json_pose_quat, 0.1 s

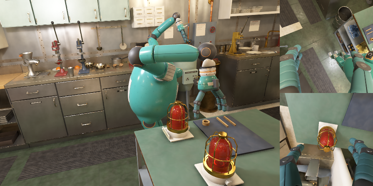R 152 -666 268, 6 -19 -98, 90 43 -2, 120, tips 0 -69 145, 12 68 146, -12 68 147. L 309 424 439, 34 -28 -90, -29 -94 18, 126, tips 0 75 145, 12 -74 147, -12 -74 147. Base. Camera -107 -1308 617, -2 93 -37, 100 0 -6
{"right": {"position": [0.152, -0.666, 0.268], "rotation": [0.080, 0.531, 0.841, -0.065], "gripper": 0.120, "thumb": [0.000, -0.069, 0.145], "index": [0.012, 0.068, 0.146], "middle": [-0.012, 0.068, 0.147]}, "left": {"position": [0.309, 0.424, 0.439], "rotation": [0.119, 0.966, -0.125, 0.192], "gripper": 0.126, "thumb": [0.000, 0.075, 0.145], "index": [0.012, -0.074, 0.147], "middle": [-0.012, -0.074, 0.147]}, "base": [0.000, 0.000, 0.000]}

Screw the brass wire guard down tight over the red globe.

{"right": {"position": [0.151, -0.657, 0.269], "rotation": [0.084, 0.496, 0.861, -0.075], "middle": [-0.012, 0.068, 0.146]}, "left": {"position": [0.310, 0.423, 0.438], "rotation": [0.119, 0.966, -0.125, 0.191]}}
